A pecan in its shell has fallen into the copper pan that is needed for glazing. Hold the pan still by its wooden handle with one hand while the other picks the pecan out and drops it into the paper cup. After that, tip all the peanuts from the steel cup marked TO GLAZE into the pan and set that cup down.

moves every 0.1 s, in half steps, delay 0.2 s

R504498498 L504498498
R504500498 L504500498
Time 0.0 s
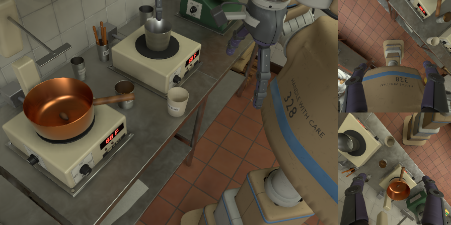C550 R499605440500600500519500402126t500426646i500574647e558546432 L544591353500600500481500598126t500575646i500426647e592545308

R504508498e504508498 L504510498e496514502
R505518497e509518495 L504520495e496526502
R507530496e507530496 L504530495e494538501
R505540497e504538494 L505540497e496542500
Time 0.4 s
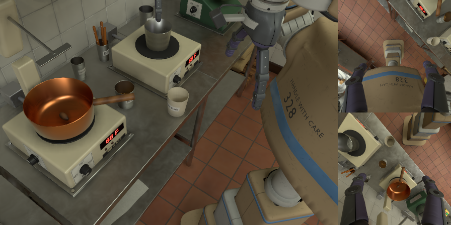C550 R499607441501600500519500402126t500426646i500574647e560548432 L544594353500600500481500598126t500575646i500426647e592547308

R503548496e503540492 L504550498e497544504
R504548498e498542492 L504550498e499544503
R504544498e496544497 L504544498e496544502
R504538498e496544500 L503538496e496544500
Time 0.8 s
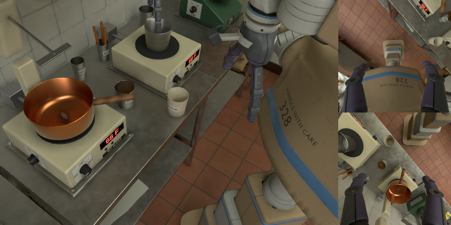C550 R499618440501600500519500402126t500426646i500574647e561556430 L544604353500600500481500598126t500575646i500426647e592556308

R504538498e496544502 L503540496e496544500
R504536498e497542504 L504538498e494544501
R503538496e496542502 L505538497e494544501
R504536498e495544503 L505538497e494544501
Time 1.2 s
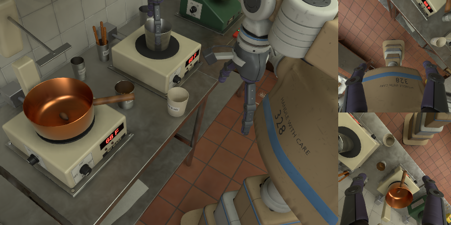C550 R499627440500600500519500402126t500426646i500574647e561564429 L544613353500600500481500598126t500575646i500426647e593565308

R504538498e495544503 L503538496e496544500
R504540498e496544500 L504540498e496544500
R504538498e496544502 L504538498e494544501
R504536498e496542502 L504536498e494542501
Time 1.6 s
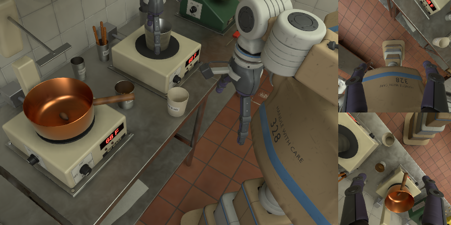C550 R499636440500600500519500402126t500426646i500574647e561573429 L544622353500600500481500598126t500575646i500426647e593574308

R504538498e496542502 L503538496e496544500
R504536498e496544502 L503540496e494544501
R504536498e496542502 L504538498e494544501
R504536498e498542501 L504536498e496542500
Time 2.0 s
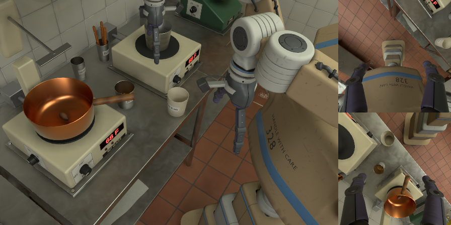C550 R499644440500600500519500402126t500426646i500574647e561582429 L544631353500600500481500598126t500575646i500426647e592582308

R505538497e497542499 L504538498e496544500
R504536498e496542500 L505538497e496542500
R503534496e497542504 L505534497e494544501
R503522496e500538509 L503522496e491542500
